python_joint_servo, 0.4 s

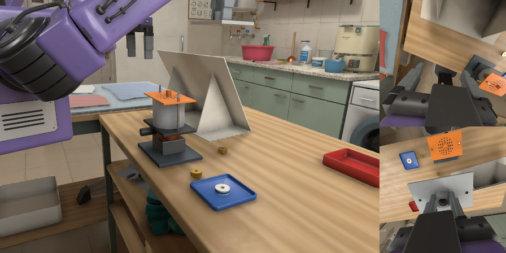R joints 130 30 78 69 -3 -144 -69, 526 -187 378, -1 1 -100, 24 97 0, 33. L joints 155 19 34 95 -4 -89 61, 490 146 259, 0 0 -100, 0 -100 0, 94. Torso joints 672. Base. Camera -65 -711 328, 65 70 -31, 74 -68 2
right.servo_j([2.273, 0.529, 1.364, 1.196, -0.048, -2.516, -1.199])
right.gripper.move(0.033)
left.servo_j([2.700, 0.325, 0.597, 1.651, -0.062, -1.558, 1.073])
left.gripper.move(0.094)
torso.move(0.672)
base.move(0.000, 0.000, 0.000)

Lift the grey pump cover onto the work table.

right.servo_j([2.010, 0.556, 1.428, 1.084, -0.442, -2.299, -1.519])
right.gripper.move(0.023)
left.servo_j([2.702, 0.327, 0.597, 1.653, -0.061, -1.559, 1.073])
